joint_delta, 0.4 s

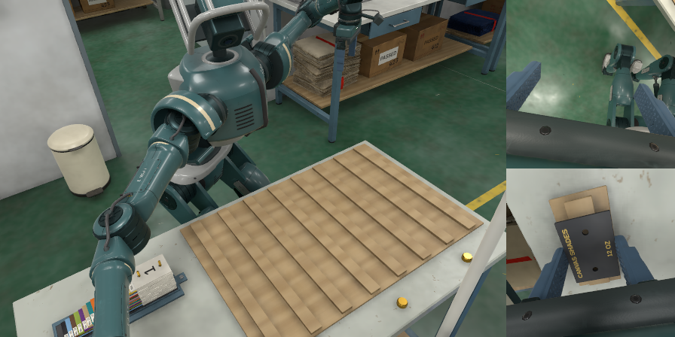R joints 67 78 -53 35 -105 94 -105, 323 -758 827, -1 -2 -100, -87 50 0, 55. L joints 171 83 -133 125 -61 115 -135, 273 359 1014, 1 1 -100, 1 -100 -1, 110. Torso joints 261. Base. Camera 615 -836 1570, -40 66 -63, 88 48 -6

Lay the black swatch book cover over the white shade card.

R552534513572472573531490 L500501500500500501500500 B500500500
